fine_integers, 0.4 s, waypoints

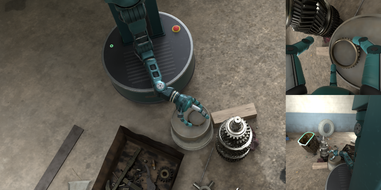R 457 183 223, 48 52 -71, -48 -52 -71, 112, tips 0 -65 153, 56 32 153, -56 32 153. Camera 1080 77 1909, -43 -8 -90, 19 97 -18
45745,18335,22299,-22190,8708,-3602,11196,0,-6453,15253,5553,3206,15302,-5560,3210,15270

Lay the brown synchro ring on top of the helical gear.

45763,18318,22320,-22198,8708,-3606,9964,0,-8616,14865,4313,2425,15704,-4322,2531,15672
